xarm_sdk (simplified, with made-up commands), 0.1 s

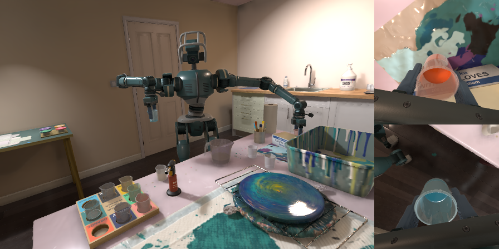R 369 -330 288, 0 0 -100, 94 -33 0, 55. L 380 646 62, 1 0 -100, 97 -25 1, 55. Base. Camera 1558 -251 539, -96 10 -26, 13 99 -7
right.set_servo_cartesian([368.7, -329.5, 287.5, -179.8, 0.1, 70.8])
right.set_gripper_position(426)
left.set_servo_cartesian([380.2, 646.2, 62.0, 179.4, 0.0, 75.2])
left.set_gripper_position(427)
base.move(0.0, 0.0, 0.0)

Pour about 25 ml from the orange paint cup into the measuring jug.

right.set_servo_cartesian([368.7, -329.8, 287.6, -179.8, 0.1, 70.8])
right.set_gripper_position(374)
left.set_servo_cartesian([380.2, 646.2, 107.0, 179.4, 0.1, 75.3])
left.set_gripper_position(375)
